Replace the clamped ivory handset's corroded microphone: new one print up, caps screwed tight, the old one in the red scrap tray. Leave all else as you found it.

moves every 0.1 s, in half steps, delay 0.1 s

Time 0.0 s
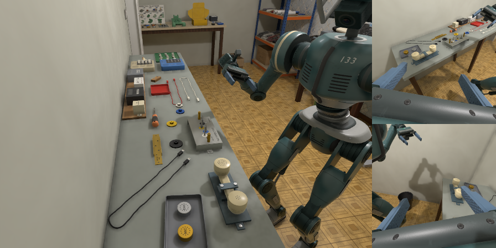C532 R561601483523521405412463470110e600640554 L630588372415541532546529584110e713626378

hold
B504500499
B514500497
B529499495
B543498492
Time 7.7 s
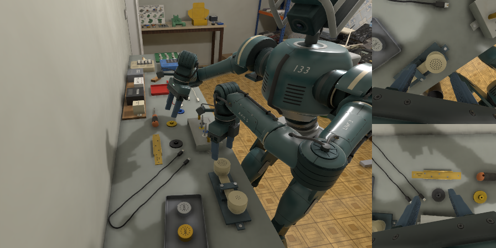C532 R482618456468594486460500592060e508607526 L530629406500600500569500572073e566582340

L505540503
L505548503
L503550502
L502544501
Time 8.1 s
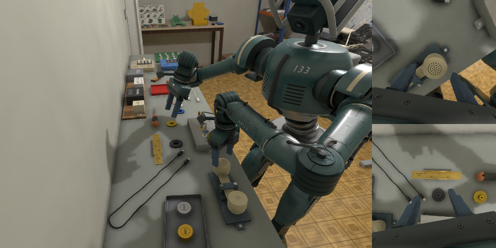C532 R482618456468594486460500592060e508607526 L531637407500600500569500572073e566587340

L500534500
L500524500
L498516499
hold
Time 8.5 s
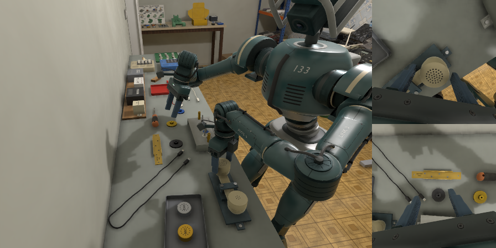C532 R482618456468594486460500592060e508607526 L531644407500600500569500572073e567590340

hold
hold
L502498501500498500460
L503498502500498500460
L501498503500498500460
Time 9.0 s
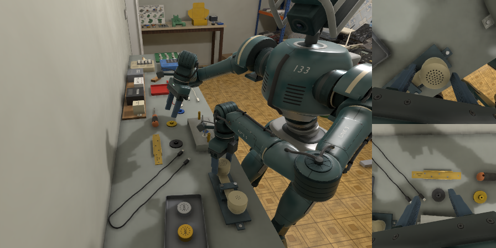C532 R482618456468594486460500592060e508607526 L531644407500600500569500572073e567591340

L499500502500494500460
L499500502500472500490
L500500500500446500490
L500500500499416502490
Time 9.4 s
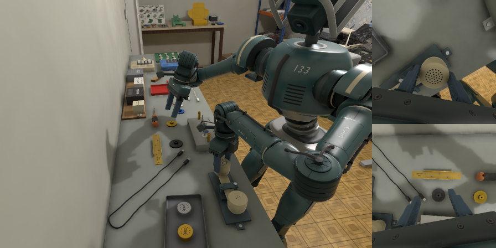C532 R482617456468594486460500592060e508607526 L531644407500600500563500578057e567591340

L500500500499396502500
L500500500499386502500
L500500500497384501500
L500500500497384501500
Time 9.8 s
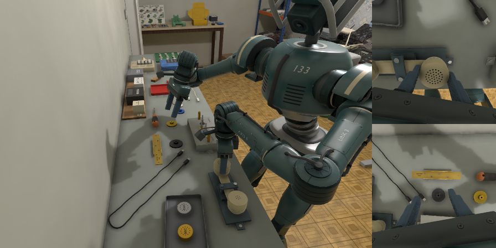C532 R482618456468594486460500592060e508607526 L531644407500600501499499600057e568595341

L500500500498382499500
L501498498498382499500
L501498498498384499500
L501498498498384499500e497496501
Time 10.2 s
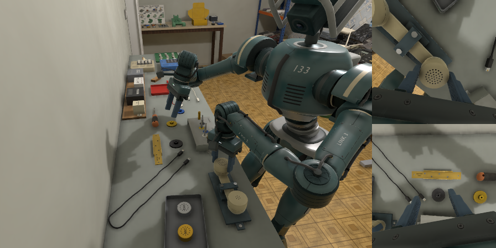C532 R482618456468594486460500592060e508607526 L531644408499600501425499566057e569599342

L501496498498384499500e494486498
L501496498497382498500
L501496498498382499500e497494501
L503496499498384499500
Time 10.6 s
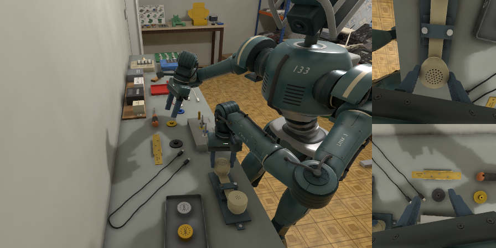C532 R482618457468594486460500592060e507607526 L531644408499600500401499489057e569600342

L503496499498384499500e500502500
L503496499500384500500e498494499
L503496499500382500500e498488496
L503496499498382499500
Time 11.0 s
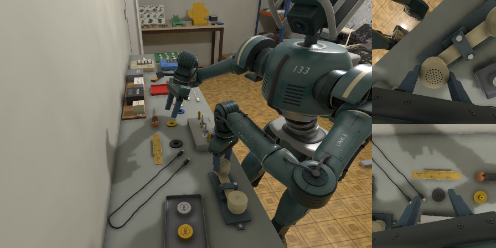C532 R482618456468594486460500592060e508607526 L531644407499600500441500419057e569599342

L503496499498384499500e500500500
L503496499500384500500e498494499
L504496500498384499500
L504496500498384499500e498496499
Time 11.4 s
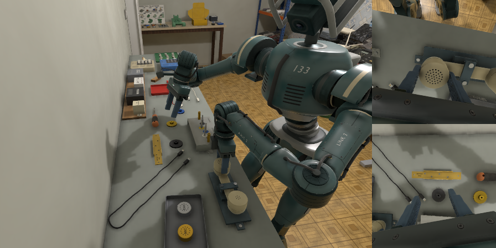C532 R482618456468594486460500592060e508607526 L531644407500600500520500402057e569599342

L504496500498384499500e498492499
L504496500498382499500
L504496500498386499500
L503496502498402499500
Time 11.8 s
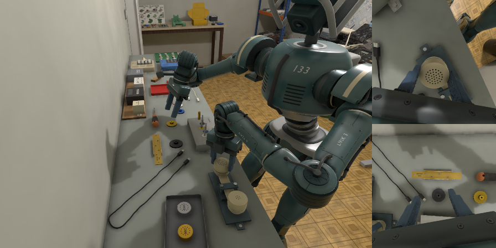C532 R482618456468594486460500592060e508607526 L531644407500600500586501449057e569599342

L503496502498424499500
L503496502498456499500
hold
L502496501501498498500
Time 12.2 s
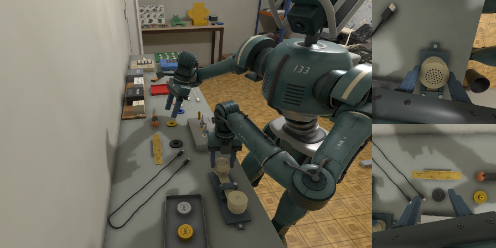C532 R482618456468594486460500592060e508607526 L531643407500600500600500502057e570603343

hold
L502496501501502498510
L502498501501502498509
L502500501501506498500
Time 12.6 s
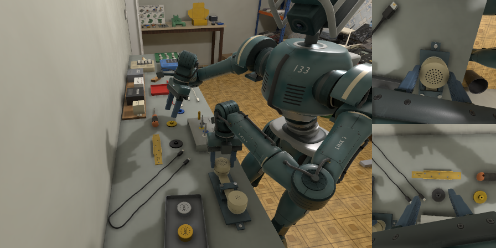C532 R482618456468594486460500592060e508607526 L531643407500600500600500503062e570603344

L500502500500528500500e498490496
L500502500500556500500
L499500502500584500500
L500500500501604498500
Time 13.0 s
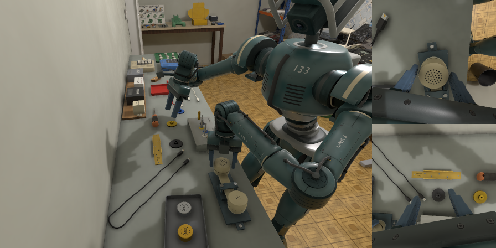C532 R482618456468594486460500592060e508607526 L531643407500600500597500476066e569601343

L498500499501614498500e495474492
L498500499501616498500
L500498500502616501500
L500500500503616499500
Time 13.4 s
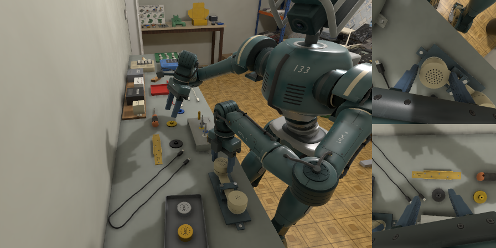C532 R482618456468594486460500592060e508607526 L531643407500600500550500413066e568597342

L500500500500618500500e494474494
L499500502500618500500
L499498502500616500500
L500498500500616500500
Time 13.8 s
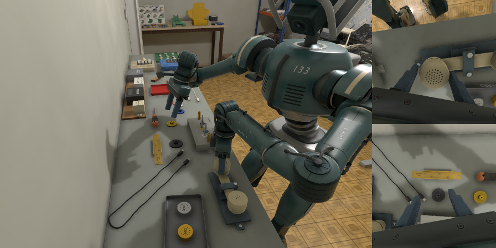C532 R482618457468594486460500592060e508607526 L531643407500600500469500405066e567592341

L500500500500616500500
L500500500501616498500
L500500500501616498500e497480498
L500500500500616500500
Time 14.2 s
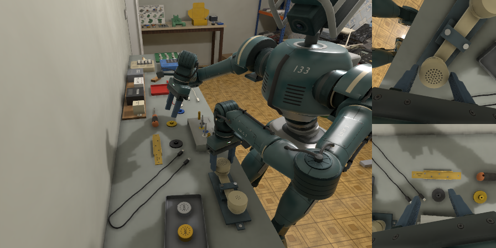C532 R482617456468594486460500592060e508607526 L531643407500600500409500459066e567589340

L500498500500618500500
L500500500500618500500
L499500502502616501500
L500500500502616501500e498482499
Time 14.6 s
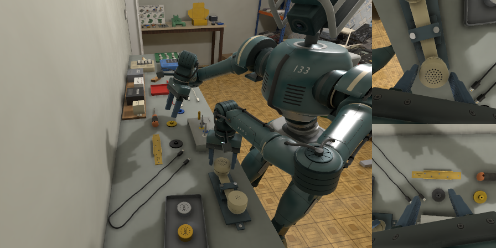C532 R482618456468594486460500592060e508607526 L531644407500600500408500540066e566586340

L500498500500616500500
L498498499500616500500
L500500500500616500500
L500500500500616500500
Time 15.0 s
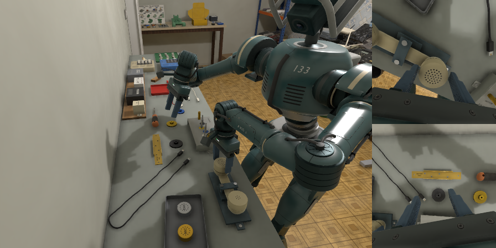C532 R482618456468594486460500592060e508607526 L531643407500600500467500595066e566583340

L500500500500618500500
L500500500500614500500e497484501
L500500500500598500500
L500500500500576500460
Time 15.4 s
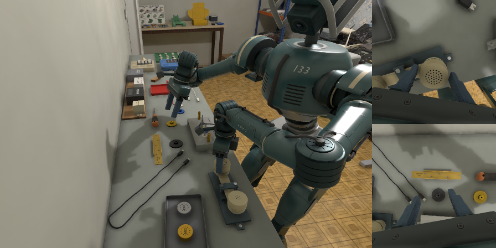C532 R482618456468594486460500592060e508607526 L531643407500600500546500589066e565581340

L499500502500544500460
L500500500500510500460
L500500500500474500490
L500500500500444500490
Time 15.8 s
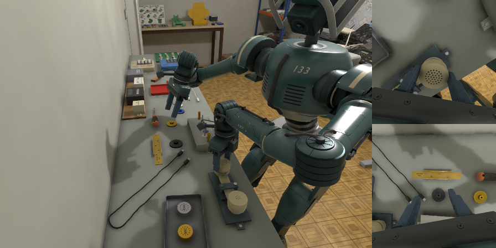C532 R482617456468594486460500592060e508607526 L531643407500600500566500575057e565580340

L500500500500416500490
L500500500500396500500
L500500500500386500500
L500500500500384500500e500504500
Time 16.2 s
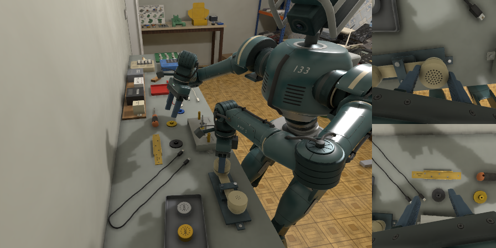C532 R482618456468594486460500592060e508607526 L531643407500600500520500598057e565582340

L500498500500382500500
L501498503500384500500
L501498503500384500500
L501498503500384500500
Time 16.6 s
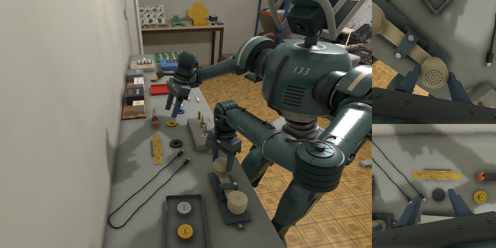C532 R482618456468594486460500592060e507608526 L531643407500600500433500574057e566583340

L501496503500382500500
L501496503500384500500
L501496503500384500500
L498496503500384500500
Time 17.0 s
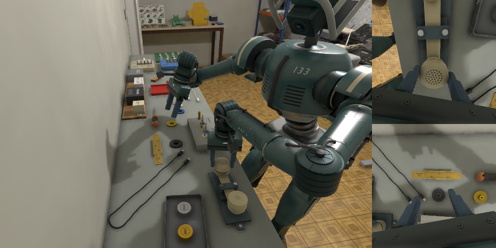C532 R482618456468594486460500592060e507608526 L531643407500600500400500500057e566587340

L498494503500384500500
L498496503500384500500e500508504
L498496503500382500500
L498496503500382500500
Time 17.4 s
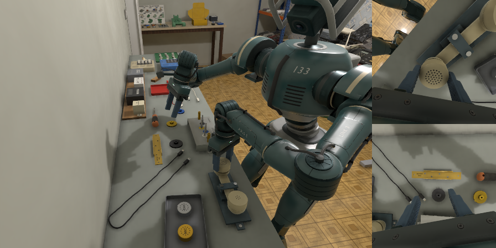C532 R482617456468594486460500592060e507608526 L531643407500600500433500426057e567590340

L497496501500384500500
L497496501500384500500
L497496501497384501500
L497496501497382501500
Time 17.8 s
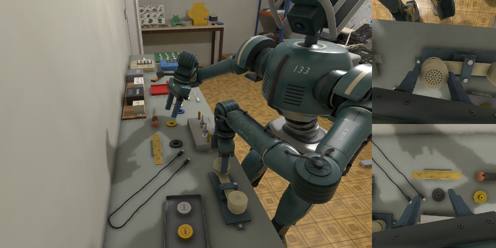C532 R482618456468594486460500592060e508607526 L531643407500600500509500400057e568593341

L497496501497382501500e500510504
L498496499497384501500
L498496499497384501500
L498496499498386499500
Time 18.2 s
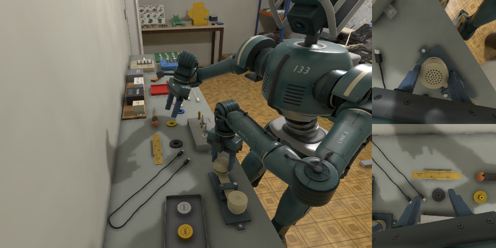C532 R482617456468594486460500592060e508607526 L531643408500600501580501440057e568596341

L499496497498400499500
L499498497498422499500
L501498498498456499500
L501498498498484499500
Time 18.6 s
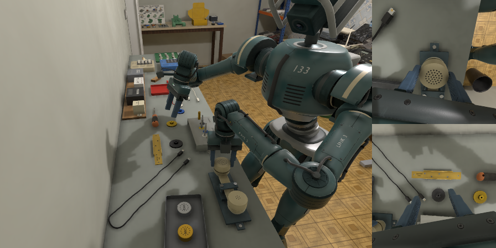C532 R482618457468594486460500592060e508607526 L531643408499600501600501500057e569601343

hold
hold
L501500498498502499510
L501502498498506499508
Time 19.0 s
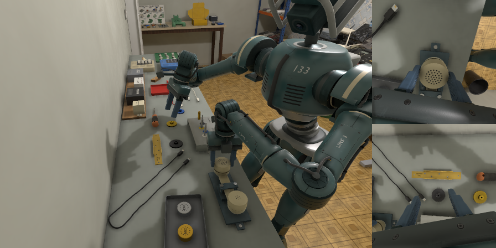C532 R482618456468594486460500592060e508607526 L531643408499600501600501503057e569601343

L501502498499528497500
L500502500501556498500
L500500500500584500500e494476494
L500500500500604500500
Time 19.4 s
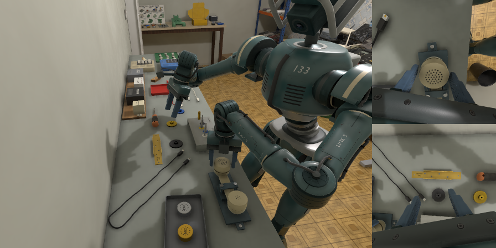C532 R482618456468594486460500592060e508607526 L531643407500600500597500476065e569600343

L500500500500614500500
L500500500501616498500
L500498500501616498500
L499500502500616500500
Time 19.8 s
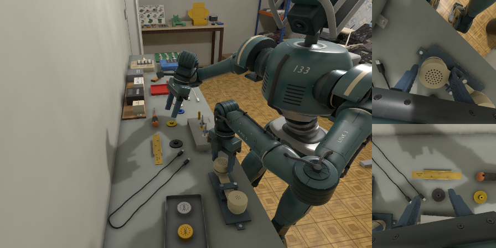C532 R482618456468594486460500592060e508607526 L531643407500600500558500419065e568596341

L499500502502616501500e496476495
L500500500503616499500
L500498500501616498500
L500500500500618500500
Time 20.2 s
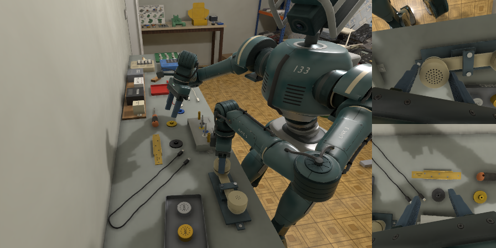C532 R482618456468594486460500592060e508607526 L531643407500600500469500405065e567591340

L500500500500618500500
L500500500500616500500e497480498
L500500500500616500500
L500498500500616500500
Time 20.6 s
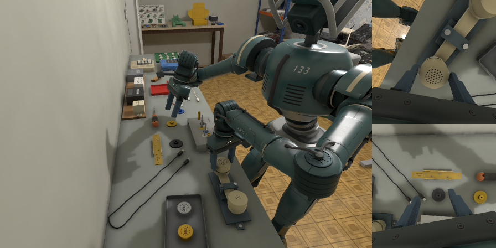C532 R482617456468594486460500592060e508607526 L531643407500600500409500459065e567588340

L500500500500618500500
L500500500502616501500
L500500500500616500500e498484499
L498498499500616500500
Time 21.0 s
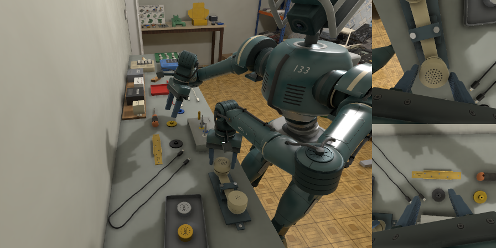C532 R482618456468594486460500592060e508607526 L531643407500600500408500540065e566586340

L499500502500616500500
L500500500501616498500
L500500500500618500500
L500498500500618500500e497486501
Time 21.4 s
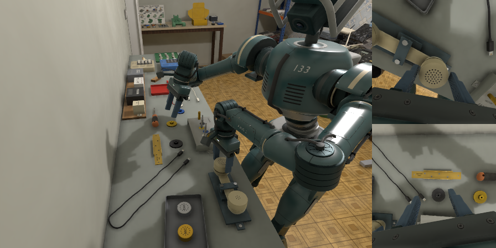C532 R482618456468594486460500592060e508607527 L531643407500600500467500595065e566583340

L500500500500618500500
L499500502500612500500
L500500500500598500500
L500500500500576500460e499486497
